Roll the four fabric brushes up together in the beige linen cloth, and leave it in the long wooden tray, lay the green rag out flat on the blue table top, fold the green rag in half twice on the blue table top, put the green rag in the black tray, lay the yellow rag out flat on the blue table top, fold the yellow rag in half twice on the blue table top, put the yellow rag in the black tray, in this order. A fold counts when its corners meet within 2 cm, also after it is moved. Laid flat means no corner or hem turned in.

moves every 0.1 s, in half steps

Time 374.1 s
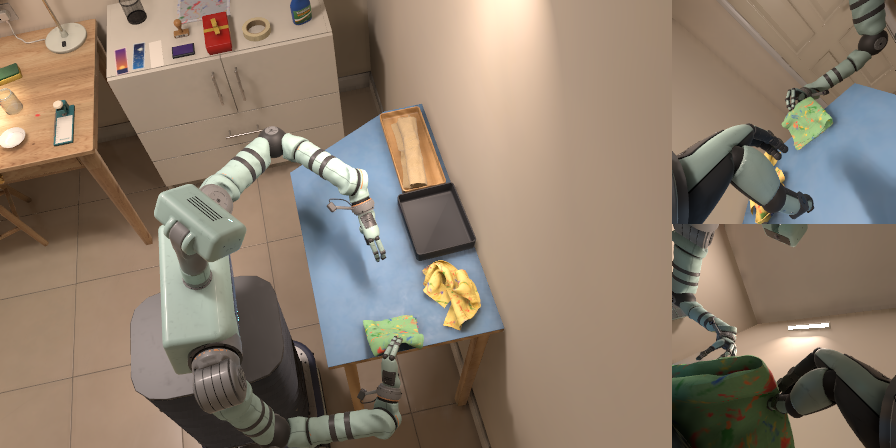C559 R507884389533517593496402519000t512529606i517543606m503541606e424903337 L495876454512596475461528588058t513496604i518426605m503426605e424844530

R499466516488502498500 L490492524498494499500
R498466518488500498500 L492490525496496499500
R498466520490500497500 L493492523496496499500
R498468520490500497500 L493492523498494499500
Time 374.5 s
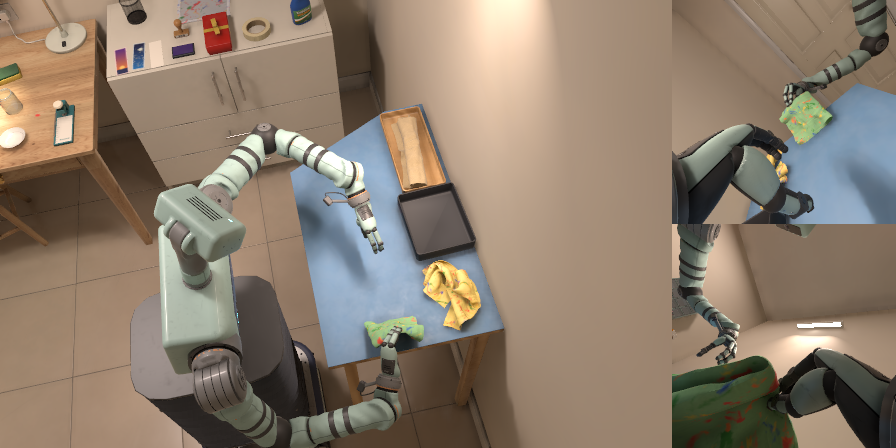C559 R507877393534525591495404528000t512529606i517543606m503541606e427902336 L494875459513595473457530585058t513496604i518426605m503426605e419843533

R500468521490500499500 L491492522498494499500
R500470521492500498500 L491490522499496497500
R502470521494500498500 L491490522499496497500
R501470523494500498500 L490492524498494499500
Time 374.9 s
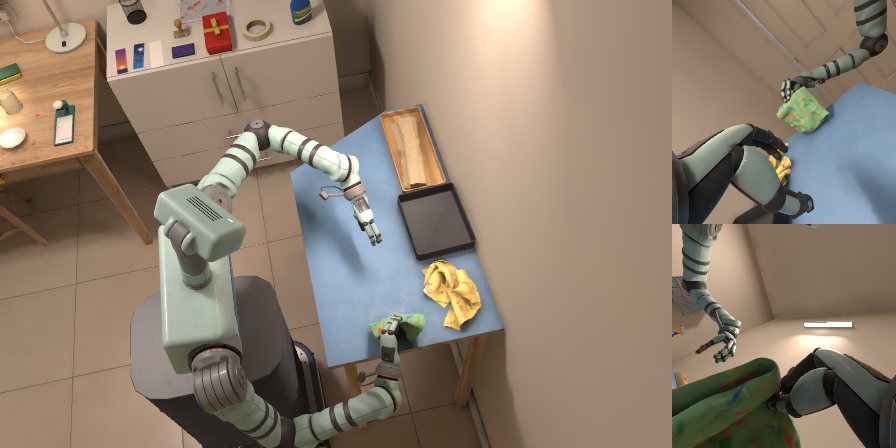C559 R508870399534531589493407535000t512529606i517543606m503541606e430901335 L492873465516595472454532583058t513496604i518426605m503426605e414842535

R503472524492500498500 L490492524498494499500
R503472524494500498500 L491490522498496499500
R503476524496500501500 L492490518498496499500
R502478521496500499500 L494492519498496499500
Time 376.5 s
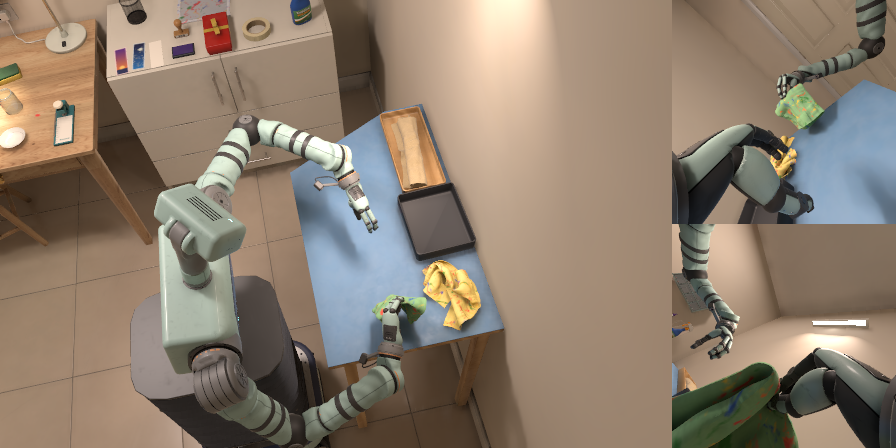C559 R509863408535536586492409541000t512529606i517543606m503541606e438899336 L490871473518594471450534580058t513496604i518426605m503426605e407839538

hold
hold
hold
hold
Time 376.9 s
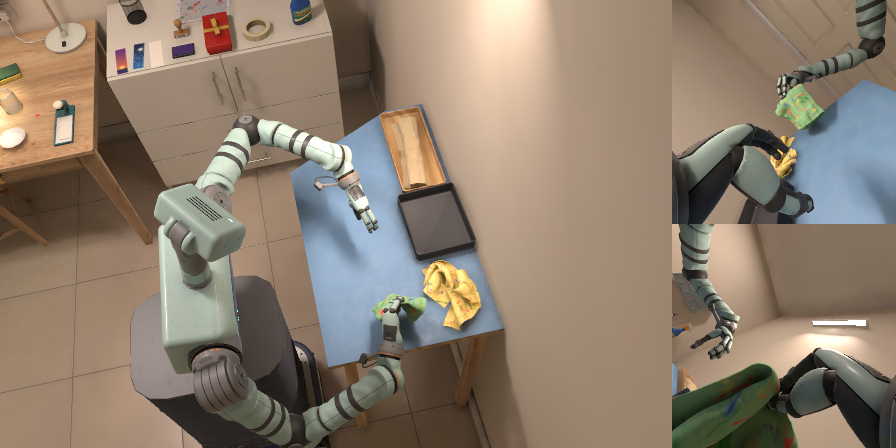C559 R509863408535536586492409541000t512529606i517543606m503541606e438899336 L490871473518594471450534580058t513496604i518426605m503426605e407839538

hold
B500507500
B500520500
L496498505498500499500 B500533500
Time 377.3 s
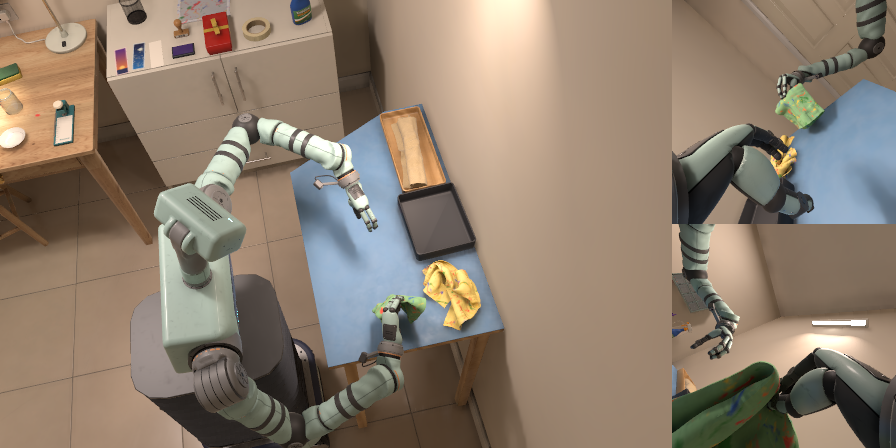C559 R509863409535536587492409541000t512529606i517543606m503541606e437899340 L490871474518594472450533580058t513496604i518426605m503426605e406839542

B501545500
B501554501
B500558501
B500557500
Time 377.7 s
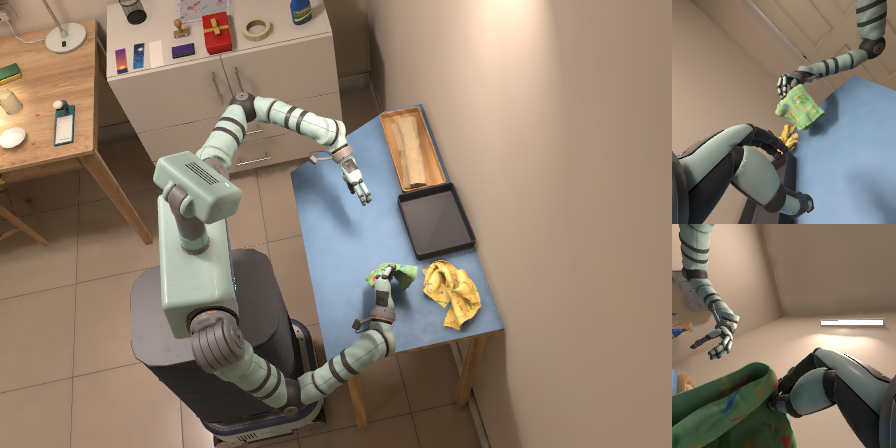C559 R505863435535537586492409541000t512529606i517543606m503541606e433899362 L485871500518594471450535579058t513496604i518426605m503426605e402839564

B501553500
B501546500
B500535500
B500521500
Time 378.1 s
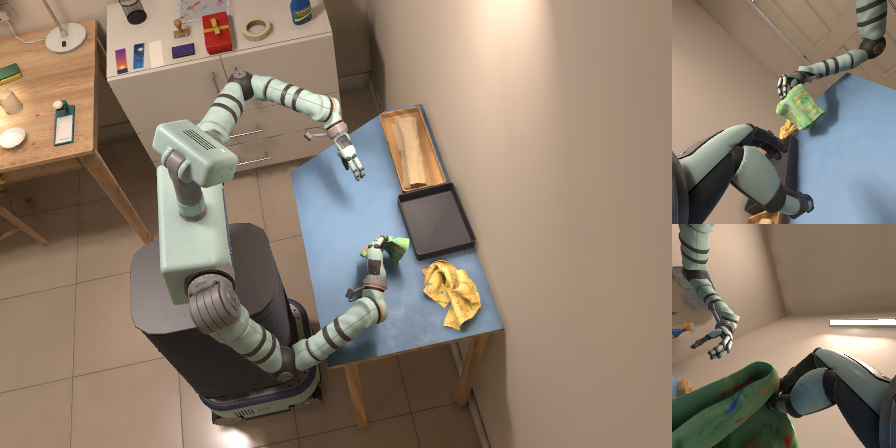C559 R501863455535537586492409542000t512529606i517543606m503541606e430899382 L482871521519594470450535579058t513496604i518426605m503426605e399839584

hold
hold
hold
hold
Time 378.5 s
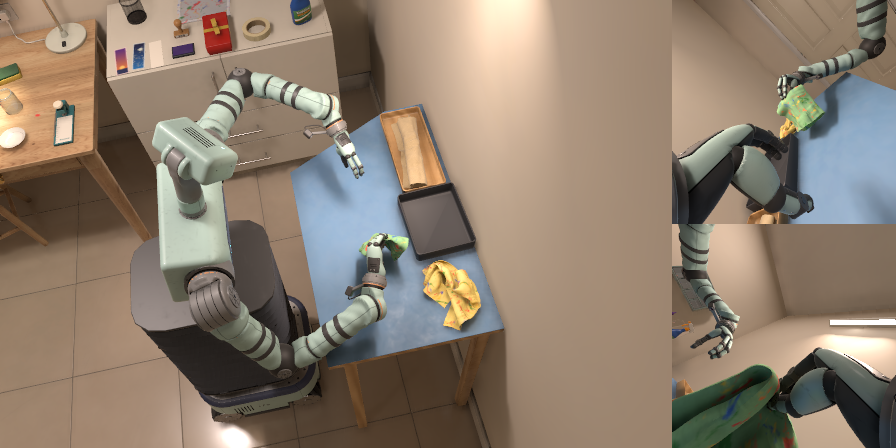C559 R501863455535536587492409541000t512529606i517543606m503541606e429899384 L481871520518594471450534579058t513496604i518426605m503426605e399839586

hold
hold
hold
hold
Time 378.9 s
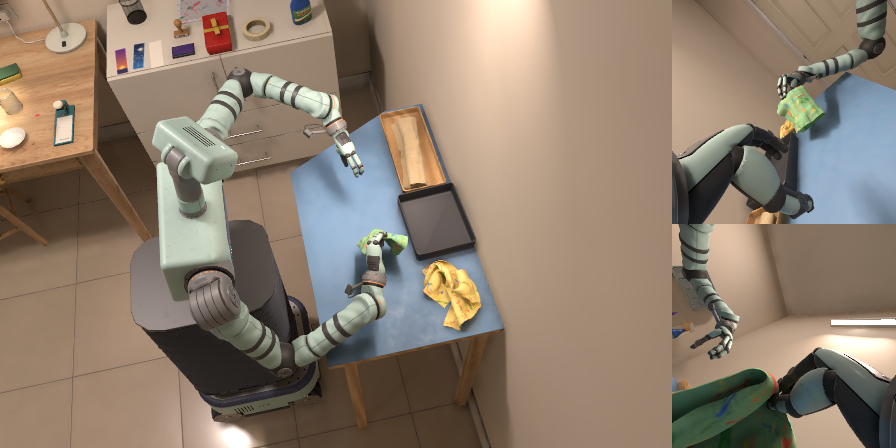C559 R501863456535537586492409541000t512529606i517543606m503541606e429899384 L481871522518594471450535579058t513496604i518426605m503426605e398839586

hold
hold
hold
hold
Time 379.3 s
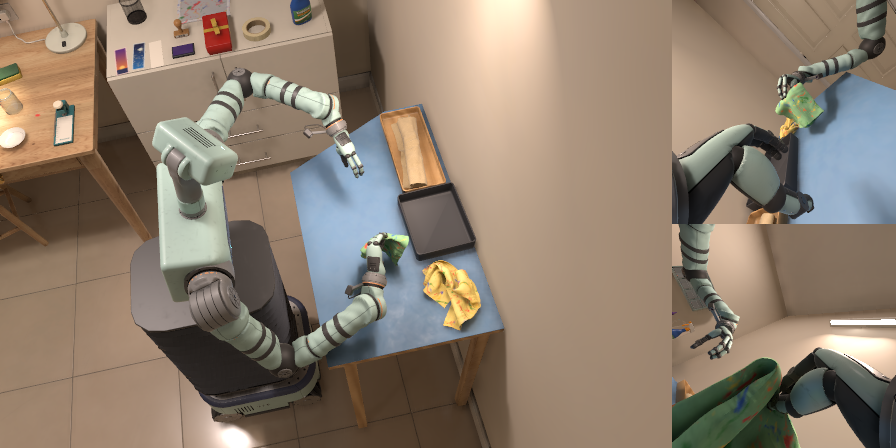C559 R501863456535536586492409541000t512529606i517543606m503541606e429899384 L481871521518594471450534579058t513496604i518426605m503426605e398839586

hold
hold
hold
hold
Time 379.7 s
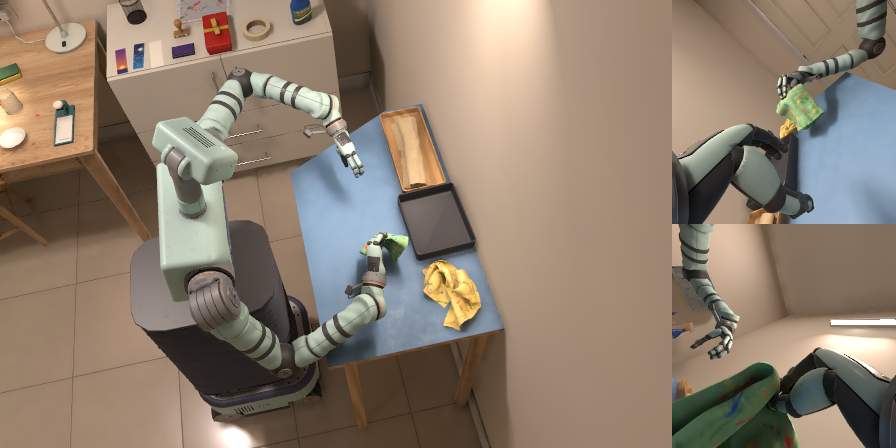C559 R501863456535536586492409541000t512529606i517543606m503541606e429899384 L481871521518594471450534579058t513496604i518426605m503426605e398839586

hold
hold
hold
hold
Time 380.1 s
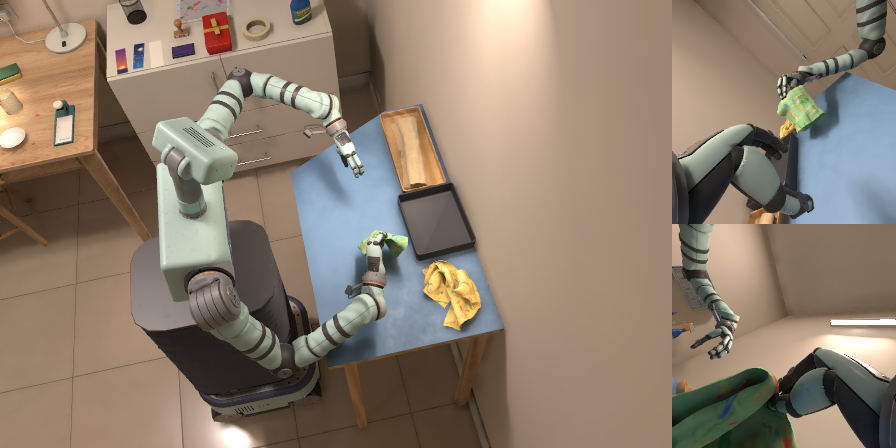C559 R501863456535536586492409541000t512529606i517543606m503541606e429899384 L481871521518594471450534579058t513496604i518426605m503426605e398839586

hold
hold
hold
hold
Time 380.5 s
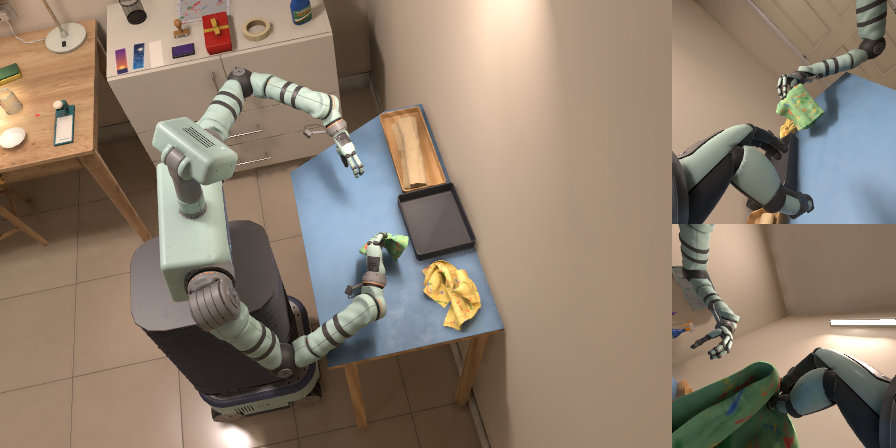C559 R501863456535536586492409541000t512529606i517543606m503541606e429899384 L481871521518594471450534579058t513496604i518426605m503426605e398839586

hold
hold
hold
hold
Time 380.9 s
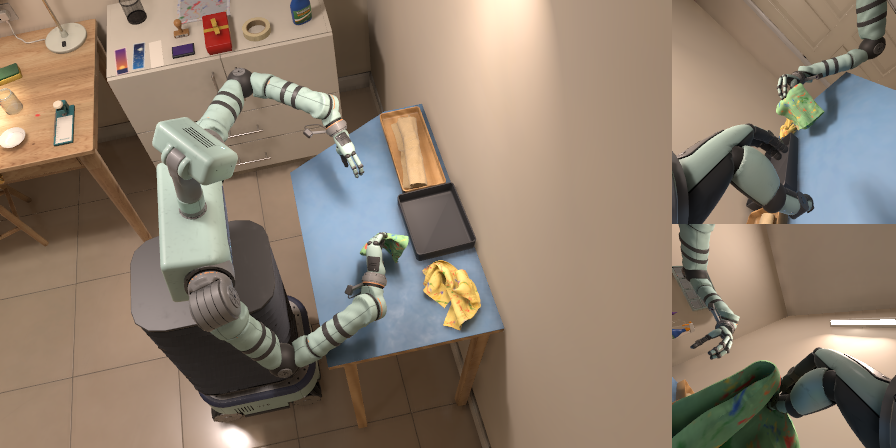C559 R501863456535536586492409541000t512529606i517543606m503541606e429899384 L481871521519594471450534579058t513496604i518426605m503426605e398839586

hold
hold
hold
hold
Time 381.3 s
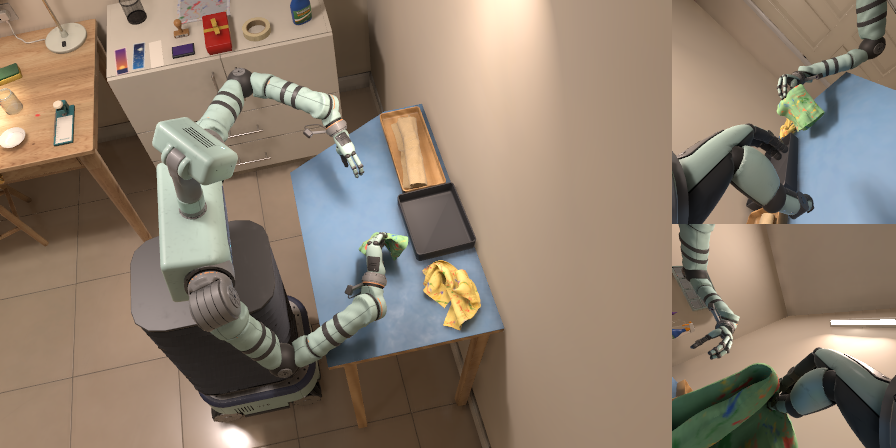C559 R501863456535536586492409541000t512529606i517543606m503541606e429899384 L481871521518594471450534579058t513496604i518426605m503426605e398839586

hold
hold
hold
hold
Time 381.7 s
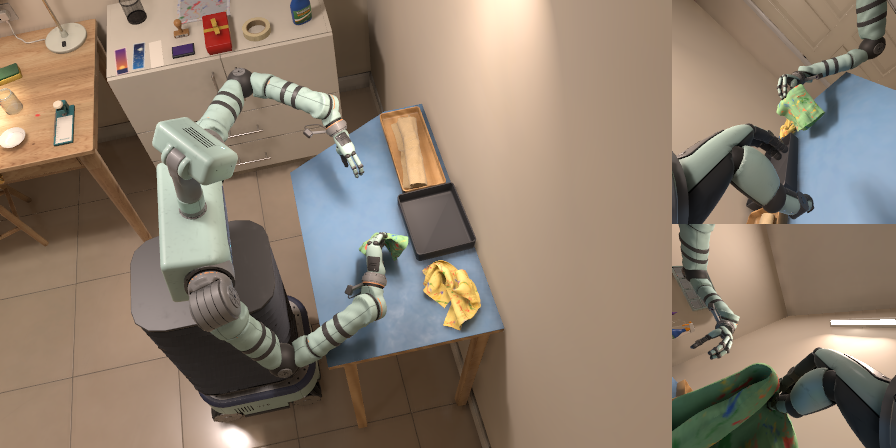C559 R501863456535536586492409541000t512529606i517543606m503541606e429899384 L481871521519594471450534579058t513496604i518426605m503426605e398839586

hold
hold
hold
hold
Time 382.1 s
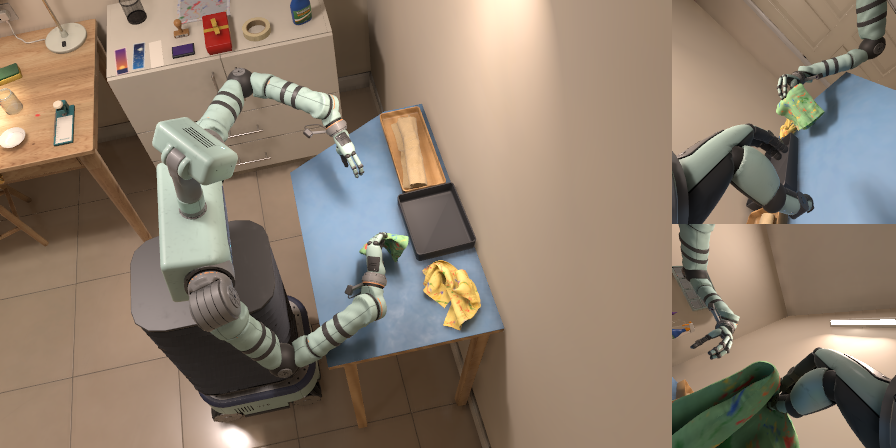C559 R501863456535536586492409541000t512529606i517543606m503541606e429899384 L481871521518594471450534579058t513496604i518426605m503426605e398839586

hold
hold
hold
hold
